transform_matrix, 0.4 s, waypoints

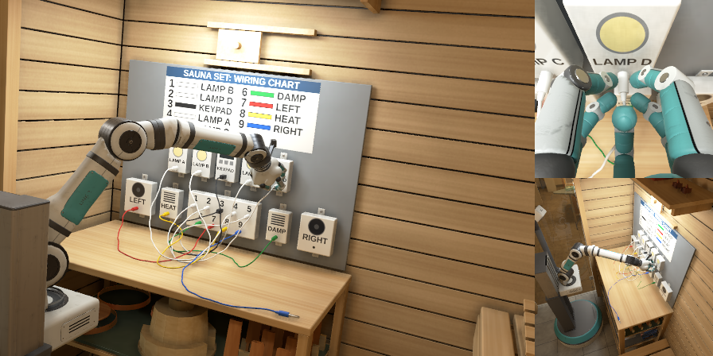R 776 -313 278, 83 1 -56, -45 -59 -67, 25, tips 0 -24 147, 24 -8 147, 10 13 146, 13 -17 93, -15 -6 146. Base. Camera -893 -927 609, 92 35 -17, 37 -92 11
matrix: 0.337 -0.449 0.828 0.776 -0.805 -0.593 0.006 -0.313 0.488 -0.669 -0.561 0.278; gripper: 0.025; thumb: 0.000 -0.024 0.147; index: 0.024 -0.008 0.147; middle: 0.010 0.013 0.146; ring: 0.013 -0.017 0.093; little: -0.015 -0.006 0.146
base: 0.000 0.000 0.000

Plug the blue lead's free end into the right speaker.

matrix: 0.266 -0.467 0.843 0.728 -0.834 -0.550 -0.041 -0.316 0.483 -0.693 -0.536 0.303; thumb: 0.000 -0.025 0.147; middle: 0.009 0.013 0.146; ring: 0.013 -0.017 0.094; little: -0.016 -0.006 0.146
